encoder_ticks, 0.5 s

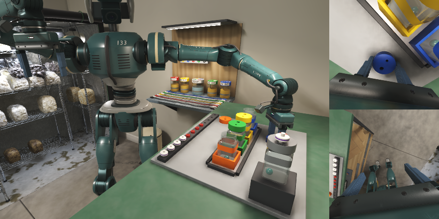R joints 114 37 -88 106 -67 100 -108, 398 -124 316, 0 0 -100, 0 -100 0, 110. L joints 26 87 -48 63 -82 70 -120, 322 682 26, 1 0 -100, -100 5 -1, 57. Torso joints 441. Base. Camera 973 294 390, -94 -6 -34, -5 100 -3
3347,2464,1046,3251,1290,3186,816,110,2349,3037,1507,2761,1116,2839,685,57,441,0,0,2048

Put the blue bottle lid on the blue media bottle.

3347,2464,1046,3252,1290,3186,816,110,2367,3080,1532,2796,1119,2891,1168,52,441,0,0,2048
